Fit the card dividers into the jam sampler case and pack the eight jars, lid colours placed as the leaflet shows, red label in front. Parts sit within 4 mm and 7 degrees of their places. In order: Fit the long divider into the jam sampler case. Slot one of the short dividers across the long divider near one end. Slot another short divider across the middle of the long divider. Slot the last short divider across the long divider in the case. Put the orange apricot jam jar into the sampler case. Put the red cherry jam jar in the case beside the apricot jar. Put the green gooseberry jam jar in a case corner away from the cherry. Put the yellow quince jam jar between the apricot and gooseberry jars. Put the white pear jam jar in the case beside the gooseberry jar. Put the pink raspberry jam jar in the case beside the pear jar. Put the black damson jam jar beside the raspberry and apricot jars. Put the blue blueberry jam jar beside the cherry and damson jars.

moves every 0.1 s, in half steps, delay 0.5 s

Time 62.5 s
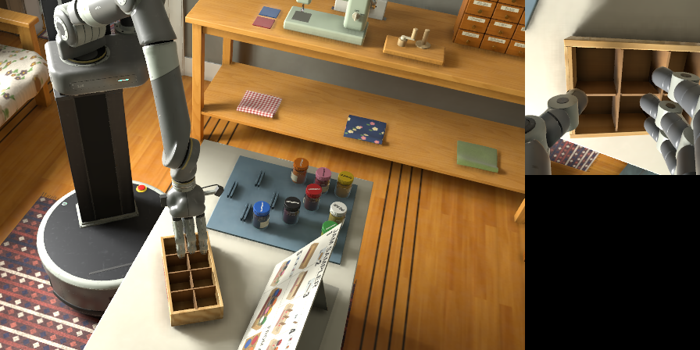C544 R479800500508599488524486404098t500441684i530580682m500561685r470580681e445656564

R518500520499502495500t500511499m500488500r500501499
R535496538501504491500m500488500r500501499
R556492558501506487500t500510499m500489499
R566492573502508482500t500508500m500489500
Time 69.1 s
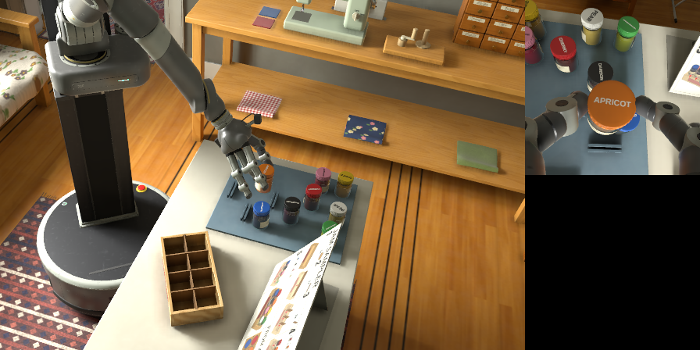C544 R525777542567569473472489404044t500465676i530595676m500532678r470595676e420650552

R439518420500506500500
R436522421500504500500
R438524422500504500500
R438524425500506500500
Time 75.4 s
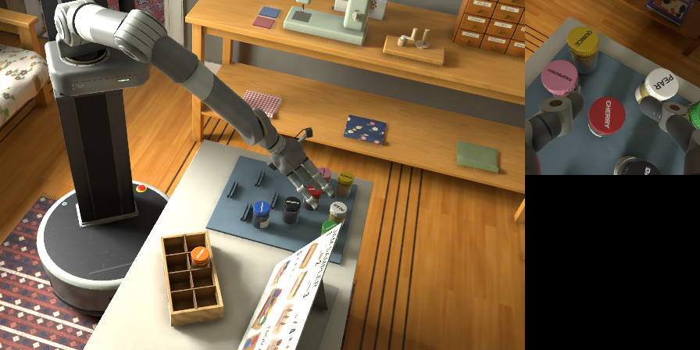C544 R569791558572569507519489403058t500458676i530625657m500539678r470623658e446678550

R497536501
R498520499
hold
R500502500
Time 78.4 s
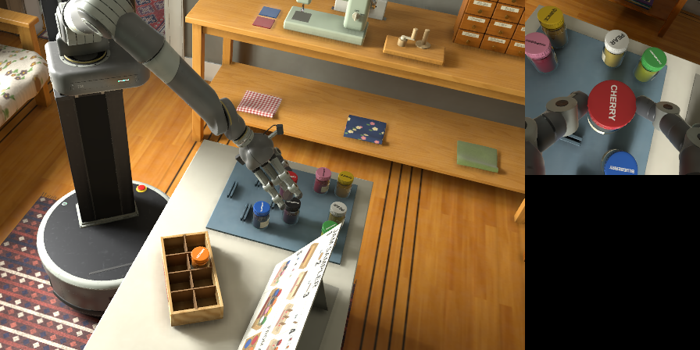C544 R541780541572569491498489401044t500465676i530601674m500532678r470604673e424660546

R414504450500520500500e444484499
R412504449500520500500e443484501
R412504449500520500500
R414506452500518500500
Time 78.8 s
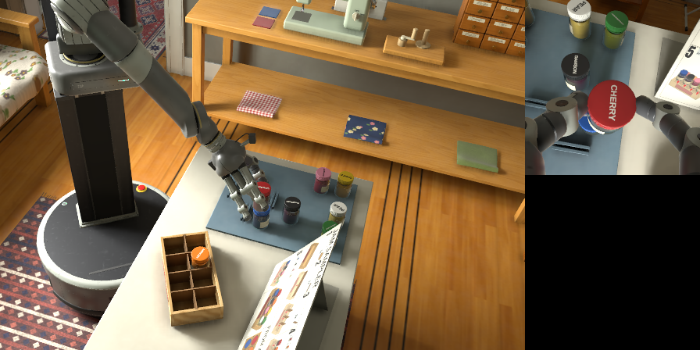C544 R521781529570569480482489402044t500465676i530600674m500532678r470606672e411657543

R419506453500518500500
R424506456500518500500
R438504464502514501500
R453504474502510501500
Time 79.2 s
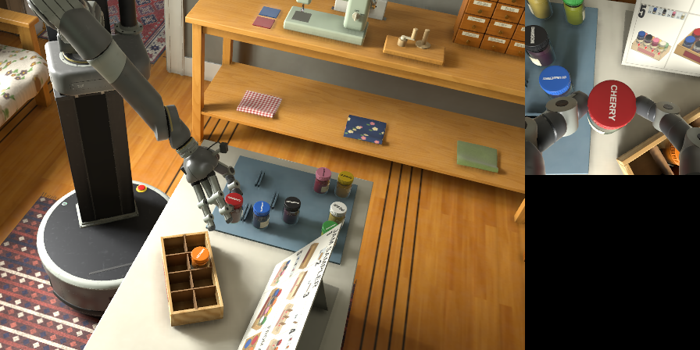C544 R502782517566569469467490406044t500465676i530600674m500532678r470606672e399655542

R474502484499506502500
hold
hold
hold
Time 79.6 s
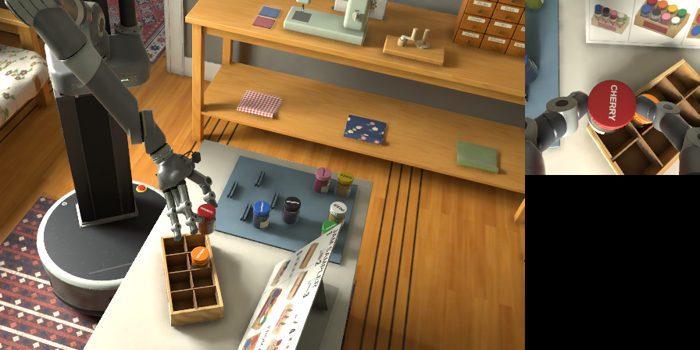C544 R485783507562569462456490411044t500465676i530600674m500532678r470606672e388654542

R500522500
R502544501500502500500
R503552499
R500550500
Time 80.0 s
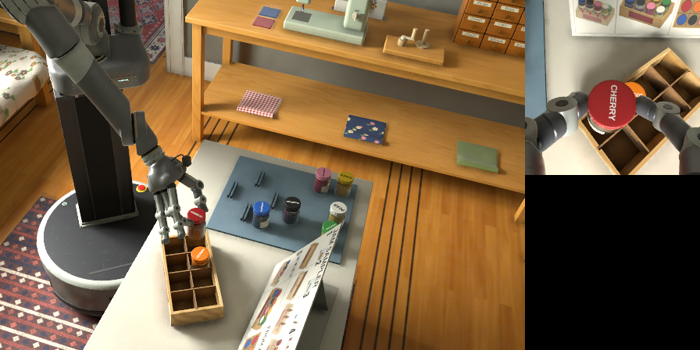C544 R482783505560569460454490412044t500465676i530600674m500532678r470606672e386654542

R497554501
R499560502
R501558503
R499546502
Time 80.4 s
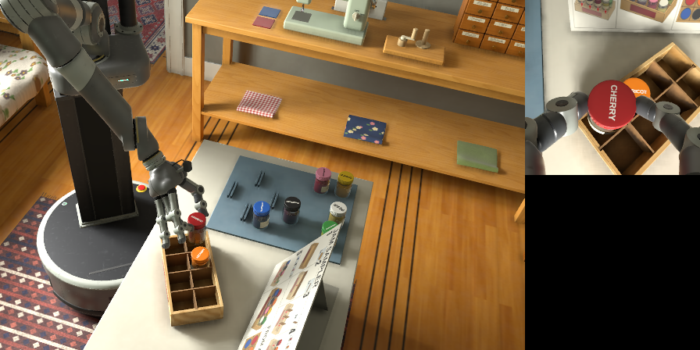C544 R483790505560569460453490412044t500465676i530600674m500532678r470606672e388660538

R497524501
hold
hold
R500502500
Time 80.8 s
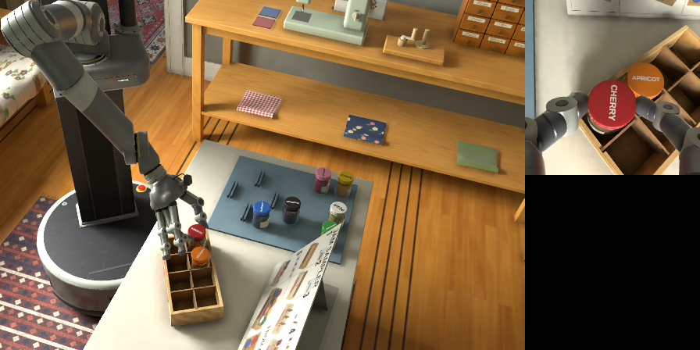C544 R482803505560569460453490412044t500465676i530600674m500532678r470606672e389672532

Rt500512497m500484496r500501499
R500502500t500504499m500494499r500501500
Rt500499500m500501500
Rt500498500m500502500
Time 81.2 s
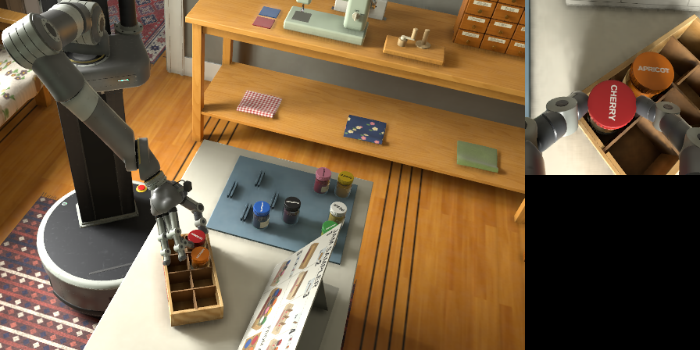C544 R482806505560569459453490412044t500465676i530600674m500532678r470606672e389675530

Rt500496500m500502500
Rt500495500m500503500r500498501
Rt500495500i500512493m500505500r500509494
Rt500497500i500514491m500504500r500514490
Ri500512492
Ri500509493r500508494
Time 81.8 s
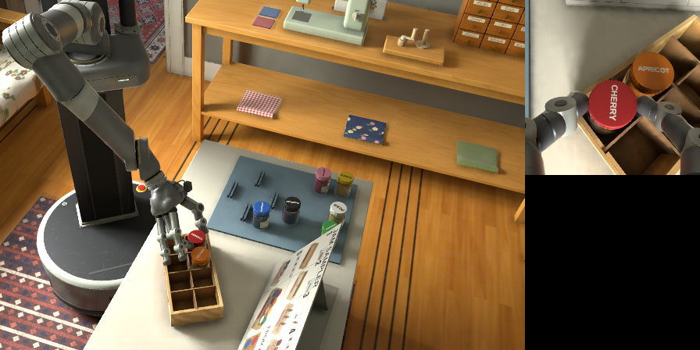C544 R482806505560569460453490412048t500463676i530600674m500535678r470606671e389675530

R500498500i500510492r500506495
R500476500i500509492r500505495
R508454502i500507494
R540450508501508498500
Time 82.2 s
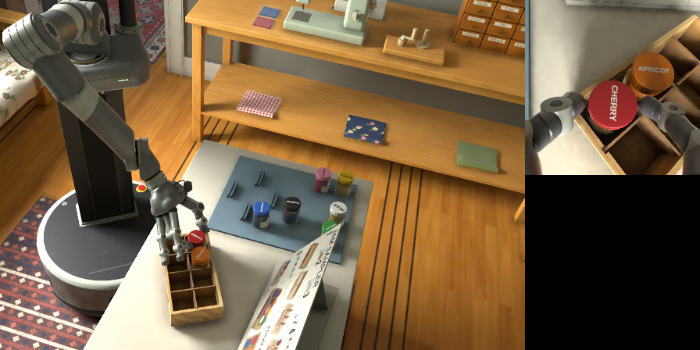C544 R482806505560569459453490412057t500459676i530611668m500539678r470616665e389675530

R577460512500518496500
R600478517499522497500
R606490518499524497500r500501500
R608494519501524498500
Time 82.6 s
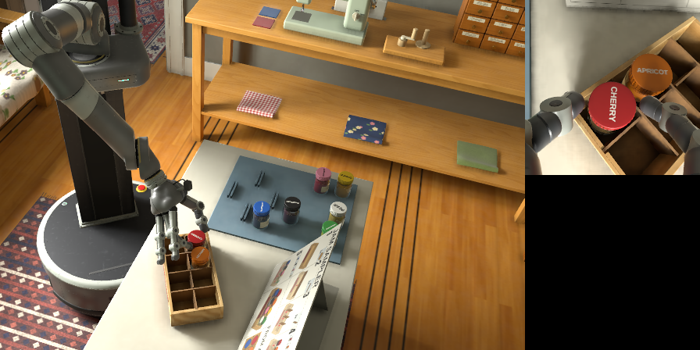C544 R482802505560569459453489413057t500459676i530622659m500539678r470623659e389670533

R608496519501524498500
R610494520499524497500
R610494520499526497500
R609494517499526497500
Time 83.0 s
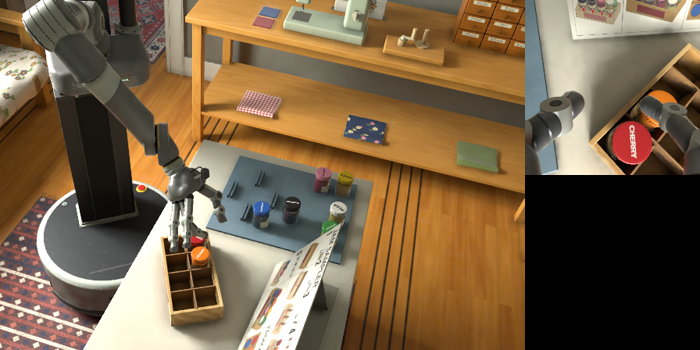C544 R499794508556568452442491419058t500459676i530625657m500539678r470624657e410666537

R608496519499524497500e591532544
R610494520500524496500e583540544
R608494519500524496500e583546548
R608494519499524497500e580556549
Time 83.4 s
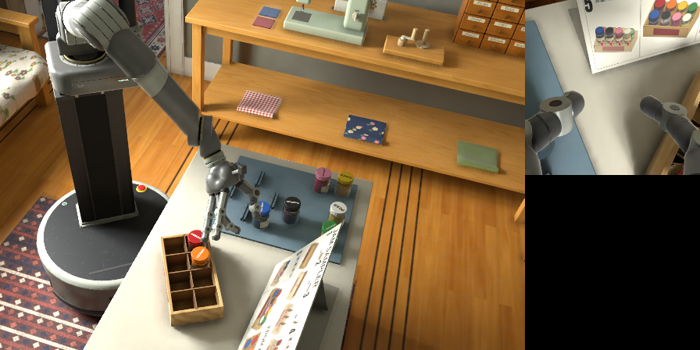C544 R523792512548567443428494431058t500459676i530625657m500539678r470625657e434668546

R608496519499524497500
R598498516499522497500
R588496514499520497500
R574502513500516496500
